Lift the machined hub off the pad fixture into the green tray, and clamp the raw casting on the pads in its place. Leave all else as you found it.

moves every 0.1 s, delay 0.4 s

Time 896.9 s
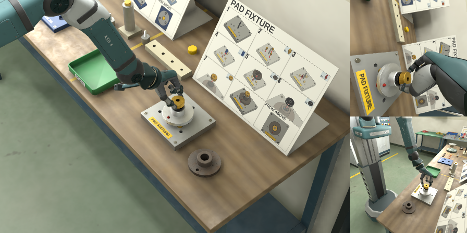C549 R499808530541589480544500590018t514524624i516571625m506545563e433682491

R500500499497495493500t505544480
hold
hold
R501499499t503534488i504466487
Rt500512497i501488497
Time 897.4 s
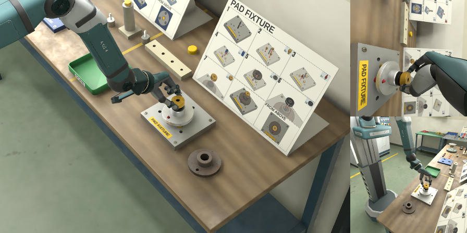C549 R498808530561577482528499596019t512524624i516570625m506545563e433684492

R501499499t500499500i499501500
Rt499497500i498504500
Rt499496499i499505500
Rt501492499i499509500m500499505
R500500499t502494500i499507500m500498507
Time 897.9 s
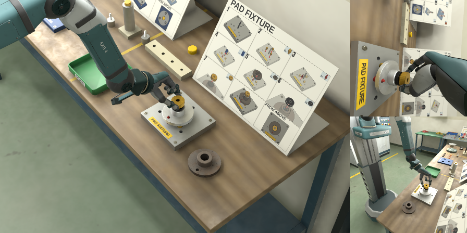C549 R499808531563576483527500596020t513522624i517570625m506545563e433684493

R499500497t503498500i500501500m500499509
R496500486500502500500t502501501i500498500
R491501477500503500500m500501504
R485501486500501500500t501502500
R481501500500498501500i500488500m500500502
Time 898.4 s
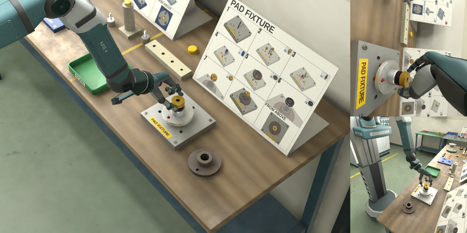C549 R499808530562576482527500596032t513514624i515579625m506543568e433684492

R484501514500496501500t500501500i501481500
R494500522500496500500i501482499
R506500526500496500500i501493500
R513500525i500501500
R519500516500500500500i499505501
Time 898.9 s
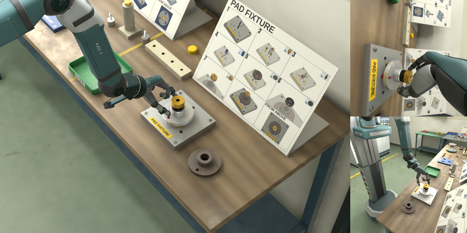C549 R493808527562576483527500596032t515517624i515584625m506544574e433682492

R523499506500502500500
R528499498500503499500t496506500i500502500
R528501494501503499500t493512500i500501500
R517501487501504499500t493518500
R504499479500504500500t497517499
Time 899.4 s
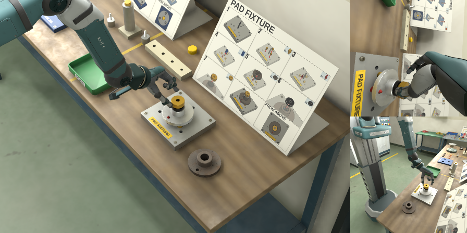C549 R497808536562576484524501597035t520509625i515575625m506543574e431685495

R493498475500503500500t499508499
R487499475500502500500t502499500
R481501484t502495500
R477501494500499500500
R472501503500497500500t501497500i502493500
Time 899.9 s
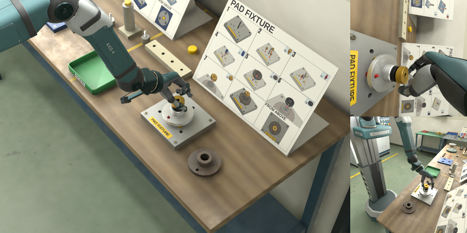C549 R505808529561576480530500595024t513521624i515577625m506543574e434686491

R470500510499495500500i504485500
R477500518499494500500i504478500
R491500524500495500500i503477499
R505501527500496501500i501490499
R513501526i499502500
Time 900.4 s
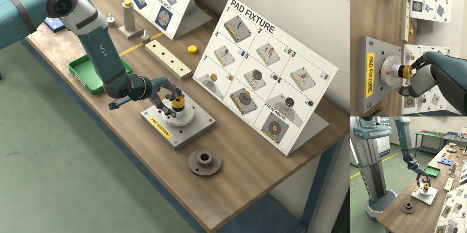C549 R498808525562576481530499595036t515517624i512593625m506543574e434682490

R518500517500500500500i499507501
R523499506
R528499498501503499500t496506500
R528501493501504499500t492512500
R518501487500504500500t493518500
